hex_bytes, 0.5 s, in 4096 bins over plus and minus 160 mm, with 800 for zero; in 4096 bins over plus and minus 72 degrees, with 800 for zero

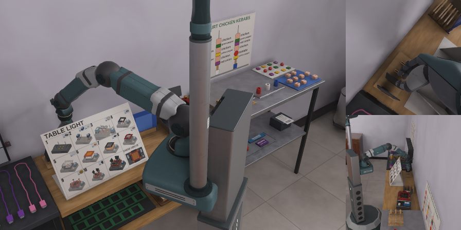R -578 926 1245, -61 75 -25, 61 65 45, 14, tips 15 33 124, 24 61 125, 7 62 125. Base. Camera 1033, -2 54 84, 100 3 0

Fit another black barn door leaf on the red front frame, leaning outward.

7DF8499158037F57F6DB9800800800800800800800800800800800800
